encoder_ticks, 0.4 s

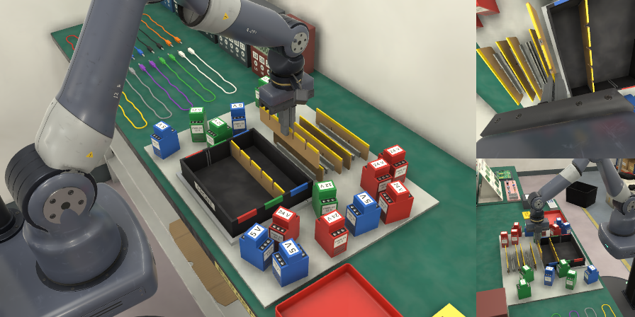R joints -7 43 80 0 57 96, 553 64 122, 1 0 -100, -100 -3 -1, 2. Torso joints 511. Base. Camera 81 -622 756, 34 68 -65, 86 -50 -7
1965,2537,2954,2050,2691,3136,2,511,0,0,2048

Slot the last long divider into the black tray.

1947,2392,3217,2050,2579,3153,0,511,0,0,2048
